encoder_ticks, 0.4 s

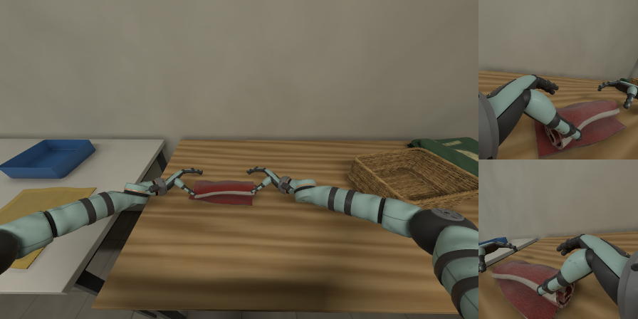R joints 67 49 -77 80 36 13 95, 610 -49 72, -1 90 -44, 97 11 21, 74, tips 12 -4 105, 18 82 106, 3 83 105. L joints 58 61 -69 79 4 26 117, 603 166 71, 0 -90 -44, -97 10 -20, 81, tips 13 10 103, 18 -88 105, 3 -88 106. Torso joints 211. Base. Head 0 30. Camera 172 1 543, 77 0 -64, 0 -100 0
2809,2606,1168,2958,2456,2202,3128,74,12,-4,105,18,82,106,3,83,105,2710,2737,1260,2948,2099,2349,3383,81,13,10,103,18,-88,105,3,-88,106,211,0,0,2048,2047,2389

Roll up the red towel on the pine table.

2789,2582,1174,2925,2444,2225,3107,74,12,-4,105,18,82,106,3,83,106,2687,2710,1274,2918,2096,2367,3352,81,13,10,104,18,-88,104,3,-89,106,211,0,0,2048,2047,2390
